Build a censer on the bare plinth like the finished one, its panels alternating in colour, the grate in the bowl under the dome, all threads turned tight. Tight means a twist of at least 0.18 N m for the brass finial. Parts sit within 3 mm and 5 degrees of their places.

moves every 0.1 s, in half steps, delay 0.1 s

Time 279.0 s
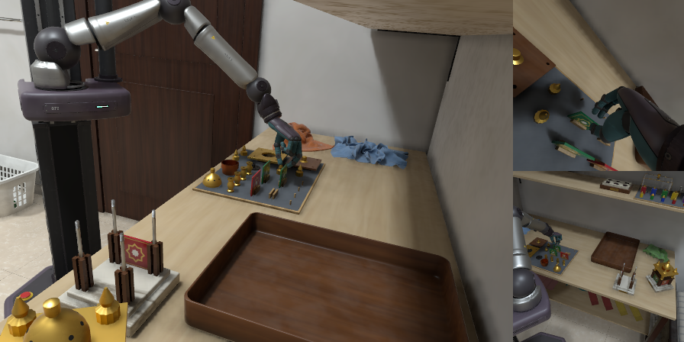C523 R529604518494598483595500468016t515531624i524562625m506563626r490540566l479539559e436498546

R496520501
hold
hold
hold
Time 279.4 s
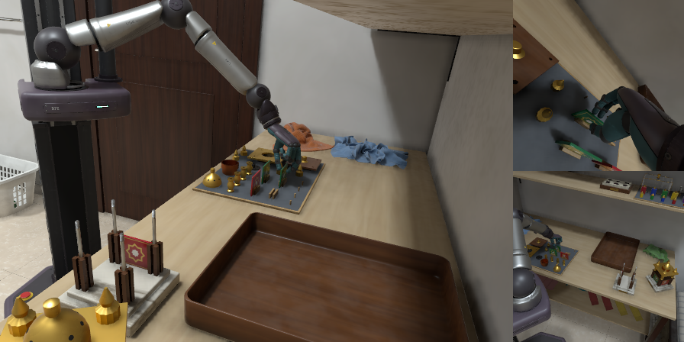C523 R529608518494598484595500468016t515531624i524562625m506563626r490540566l479539559e436500546

Rt500505500i500495500m500494499
hold
Rt500505500i500495500m500494500
Rt500504500i500495500m500495500
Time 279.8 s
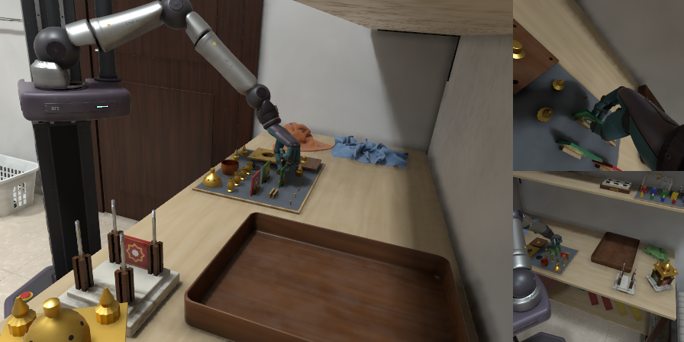C523 R529608518494598484595500468008t515535624i524558625m506557625r490540566l479539559e436500546

Rt500504500i500495500m500495500
Rt500504500i500495500m500495500
Rt500502499i500499499m500499499
Rt500506497i499498498m500498498r500500499l500501499
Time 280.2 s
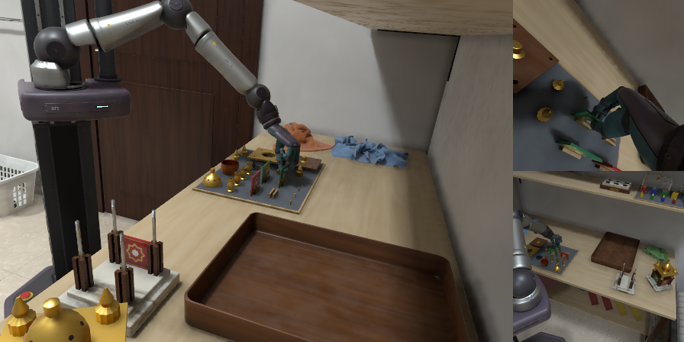C523 R529608518494598484595500468001t515537625i524554626m507553626r490540566l479539559e436500546

Rt501511496i499497498m499496497r500500497l501500497
Ri499496499
Rt501509497r500500497l501501497
Rr500500497l501500497
